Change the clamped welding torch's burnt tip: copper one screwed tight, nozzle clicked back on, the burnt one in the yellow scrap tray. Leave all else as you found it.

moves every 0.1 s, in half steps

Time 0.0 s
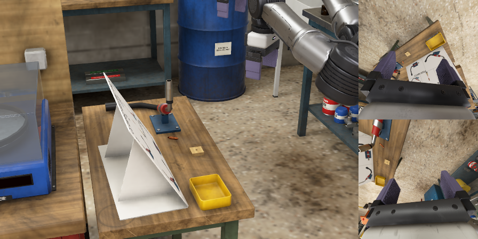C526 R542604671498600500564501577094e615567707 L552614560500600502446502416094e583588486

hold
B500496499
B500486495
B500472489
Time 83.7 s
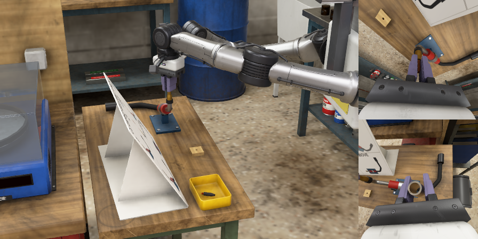C526 R477653680426556463455500589024e565667744 L488657632500600500426500568009e553619584

L500502500500608500500
L500502500500608500500
L500502500500608500500
L500502500500600500510
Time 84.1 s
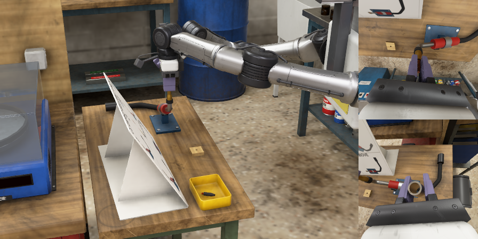C526 R477653680426556463455500589024e565667744 L488657632500600500497500600009e553620584

L500502500500562500507
L500502500500522500500
L500502500500504500500
hold
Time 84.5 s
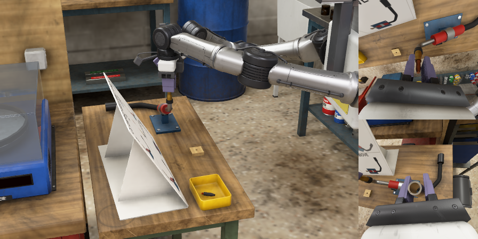C526 R477653680426556462455500589024e565667744 L488657632500600500516500599015e553621584

hold
hold
hold
L500500500500456500500
L500500500500410500500e503490501
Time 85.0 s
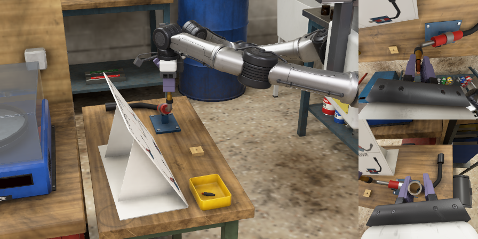C526 R477653680426556462455500589024e565667744 L488657632500600500494500600016e553621584

L500500500500394500500
L500498500500392500500
L498498501500392500500
L498500501500392500500
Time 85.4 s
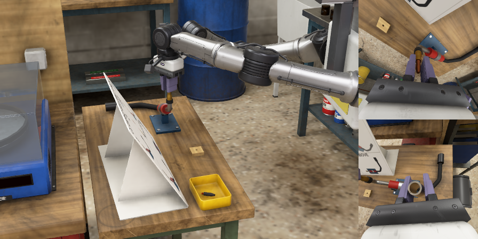C526 R477653680426556463455500589024e564668744 L488657632500600500424500565016e553619584

L500500500500392500500
L500500500500392500500
L500500500500392500500
L500500500500392500500
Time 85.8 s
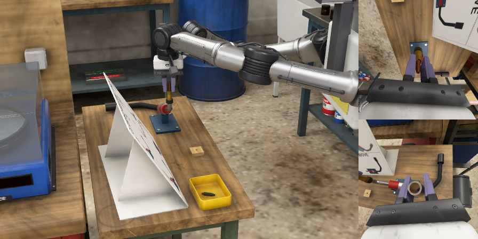C526 R477653680426556462455500589024e564668744 L488657632500600500400500490016e553618584

L500498500500392500500
L500500500500392500500
L500500500500392500500
L500500500500392500500
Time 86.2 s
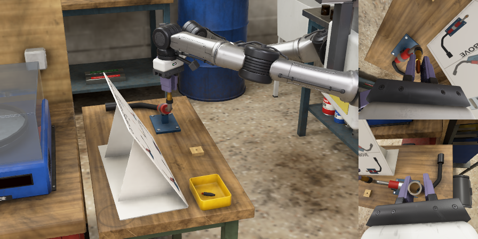C526 R477653680426556462455500589024e564668744 L488657632500600500438500421016e554618584

L500500500500392500500
L500500500500394500500
L500498500500392500500
L500498500500392500500
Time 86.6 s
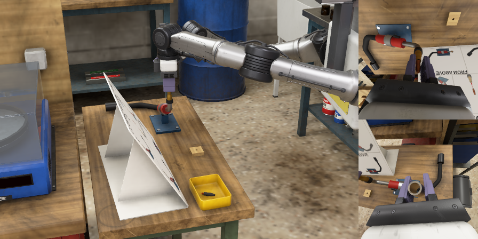C526 R477653680426556462455500589024e564668744 L488657632500600500514500401016e554617584

L500500500500392500500e502488504
L500500500500392500500
L500500500500392500500
L500500500500394500500
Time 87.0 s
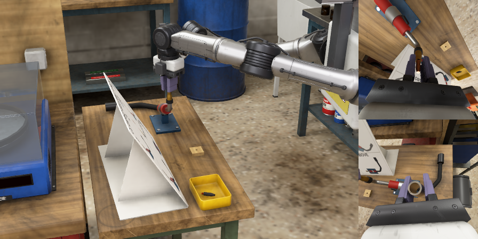C526 R477653680426556462455500589024e564668744 L488657632500600500581500441016e554615585

L500500500499392498500
L501500502499392498500
L500500500500392500500
L500498500500400500500
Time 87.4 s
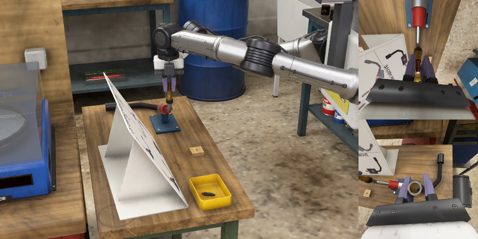C526 R477653680426556463455500589024e564668744 L488657632500600500599500516016e555614585

L499500498500438500500
L500500500500476500500
hold
L500498500500500500485
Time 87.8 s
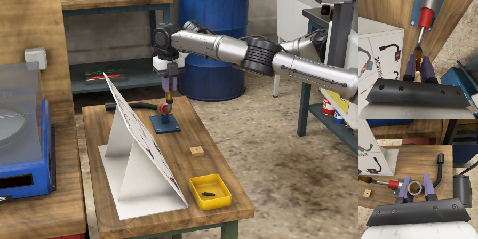C526 R477653680426556463455500589024e564668744 L488657632500600500594500535016e555613585

hold
hold
hold
hold
hold
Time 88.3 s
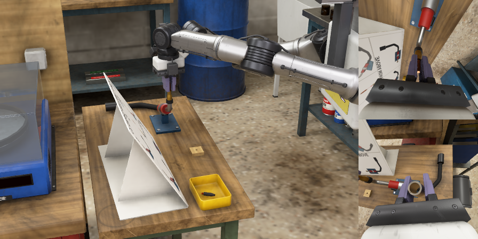C526 R477653680426556462455500589024e564668744 L488657632500600500594500535009e555613585

L500500500500508500500
L500502500500546500500
L500502500500588500500
L500502500500606500500
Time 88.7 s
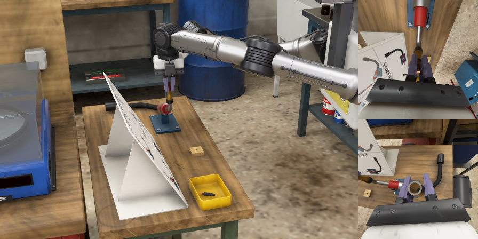C526 R477653680426556462455500589024e564668744 L488657632500600500600500502009e555614585

L500502500500610500500
L500502500500610500500
L500502500500610500500
L500502500500612500500
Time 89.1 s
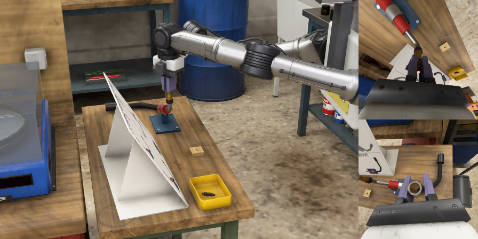C526 R477653680426556463455500589024e564668744 L488657632500600500570500428009e554615585

L500502500500612500500
L500502500500610500500
L500502500500610500500
L500502500500612500500
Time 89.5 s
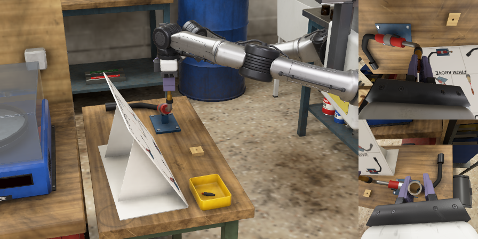C526 R477653680426556463455500589024e564668744 L488657632500600500495500400009e554617584

L500502500500610500500
L500502500500610500500
L500502500500610500500
L500502500500612500500
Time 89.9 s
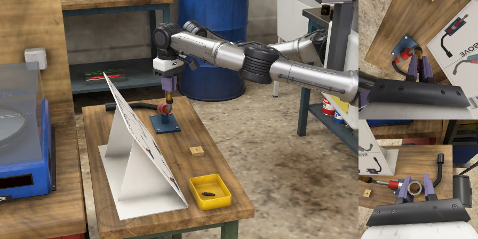C526 R477653680426556463455500589024e564668744 L488657632500600500423500436009e554618584

L500502500500612500500
L500502500500612500500
L500502500500612500500
L500502500500610500500
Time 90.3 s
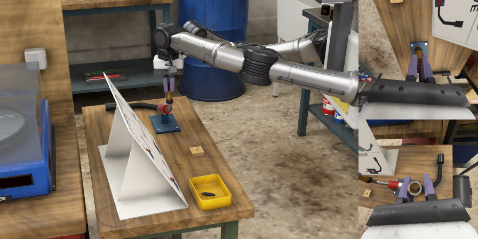C526 R477653680426556463455500589024e564668744 L488657632500600500401500514009e553619584

L500502500500610500500
L500502500500610500500
L500502500500612500500
L500502500500612500500
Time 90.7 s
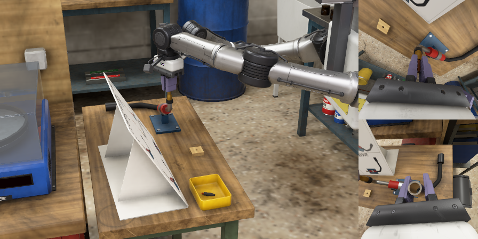C526 R477653680426556462455500589024e564668744 L488657632500600500442500582009e553620584

L500502500500612500500
L500502500500612500500
L500502500500604500512
L500502500500566500500
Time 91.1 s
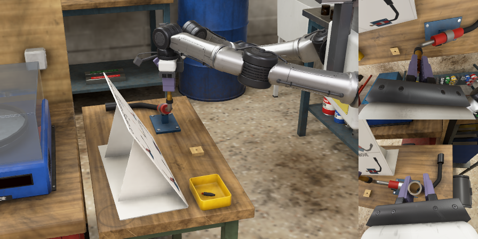C526 R477653680426556463455500589024e564668744 L488657632500600500519500598009e553621584

hold
L500502500500504500500
hold
hold
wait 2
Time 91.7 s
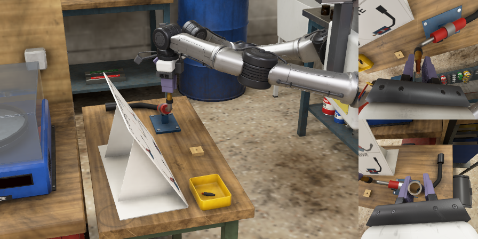C526 R477653680426556462455500589024e564668744 L488657632500600500529500596021e553621584

R503492479500496500500 L500474500
R507482453500492500500 L500448496501498502517
R511472424502488499500 L495434476501494511500e508454470
R513466405501484497500 L491436449501488522500
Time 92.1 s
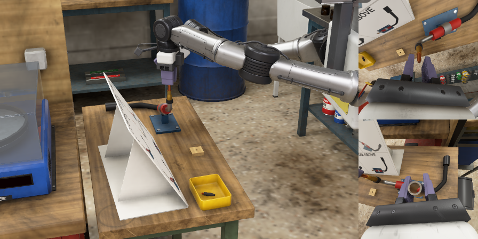C526 R478650671429557459450500587024e561666739 L488648631497600500527501596021e554615582

R515466400499482498500 L489458421505480533500
R513468405500482500500 L490484403508476540500
R514468407500484500500 L498498397512474545500
R516466406500484500500 L512500399516474548500
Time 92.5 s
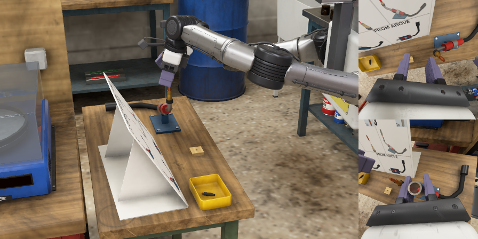C526 R481643650435557450439500580024e552662727 L486643612468595502510501599038e557609552

R516468406498482501500 L523502399518472551500
R515474409498482501500e475490437 L536506399521472554500
R512490422498486501500 L546506410523476553500
R507516453499492503500 L543506431520482543500
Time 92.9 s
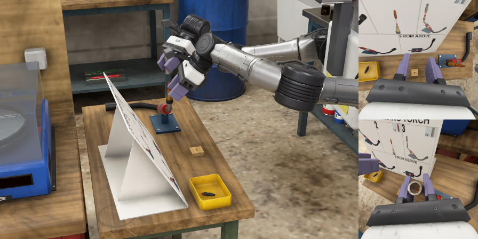C526 R484638631441557442430501572024e547659714 L493643590433574505493487599038e571611521

R502530486 L531504457515488528500
R501522502 L514502482
R499506503 L501500497502500504500
hold
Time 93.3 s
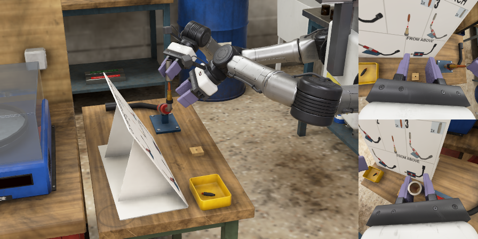C526 R485642629441556441429500571024e548662714 L497644584424564506490479597038e576614512

L499500498500500500500
hold
hold
hold
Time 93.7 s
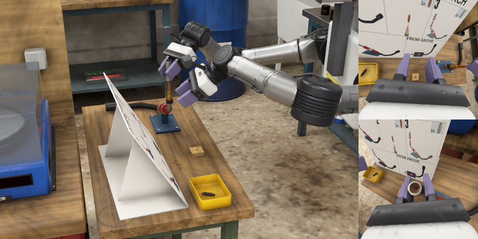C526 R484642629441556441429500571024e547662714 L497644584424564506490478597038e576615512

R499518498
R499538498
R500556500
R500558500
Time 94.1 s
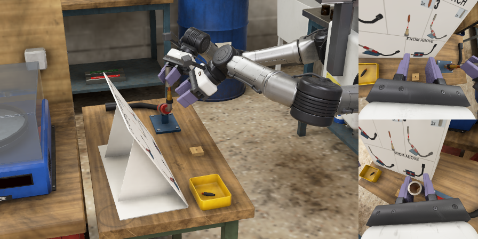C526 R484649629441556441429500571024e549666715 L497644584424564506490479597038e576614512

R500550500
R500536500
R501526502
R501522502
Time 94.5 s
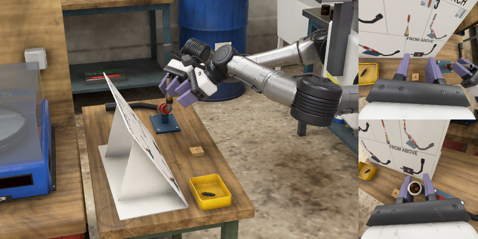C526 R484657629441555441429500571024e551670716 L497644584424564506490479597038e576614512

R500526500
R500524500
R500522500501500497500
hold
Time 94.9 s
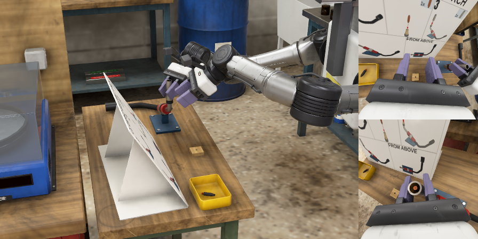C526 R484660629441555441429500571024e552672717 L497644584423564506490479597038e576614512

hold
R500504500
R500496500
R500494500
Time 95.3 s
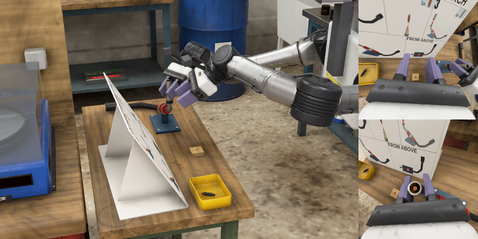C526 R484660629442556441429501571024e552672716 L497644584424564506490479597038e576615512

hold
R500492500
hold
R500494500500500500523
L498500501
hold
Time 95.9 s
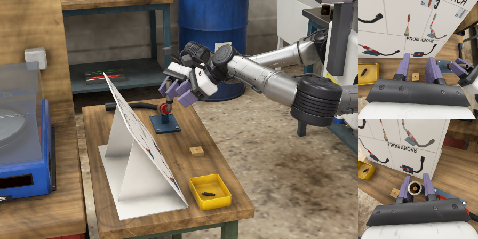C526 R484660629442556441429500571025e551671716 L497644584424564506490479597038e576614512

hold
hold
hold
R502500504
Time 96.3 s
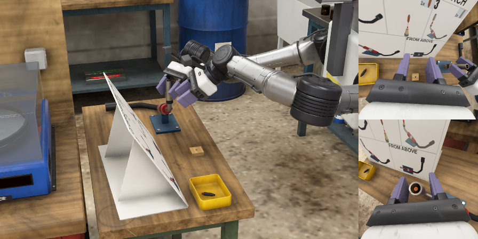C526 R484659629442556441429501571047e551671716 L497644584424564506490479597038e576614512

R510490513
R525476526e508500521
R545468543
R559466559
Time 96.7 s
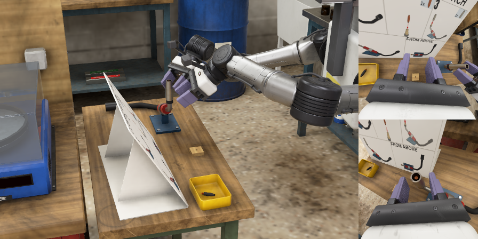C526 R490655634442556441429501571047e553671721 L497644584424564506490479597038e576614512

R566476566
R566488566
R554496554
R539496537
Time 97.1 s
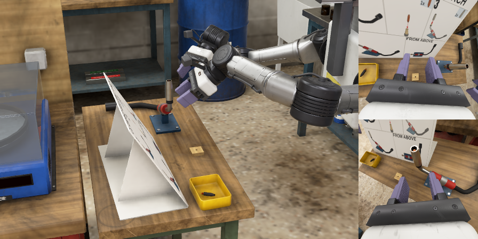C526 R503651647441556441429500571047e560670736 L497644584424564506490478597038e576614512

R519498517
hold
hold
R500502500
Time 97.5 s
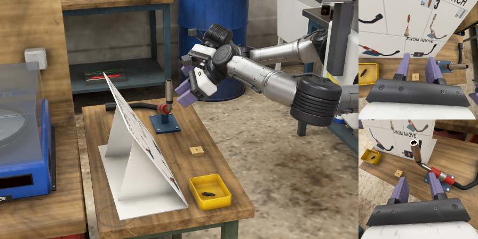C526 R505651650442556441429501571047e562670738 L497644584424564506490479597038e576614512

hold
hold
hold
hold
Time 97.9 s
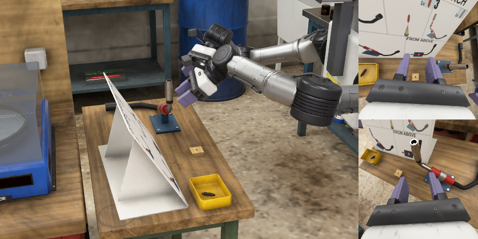C526 R506651650442556441429501571047e562670738 L497644584424564506490479597038e576614512

hold
hold
hold
hold
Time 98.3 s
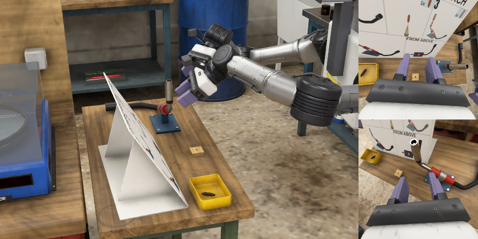C526 R506651650442556441429501571047e562670738 L497644584424564506490479597038e576614512

done
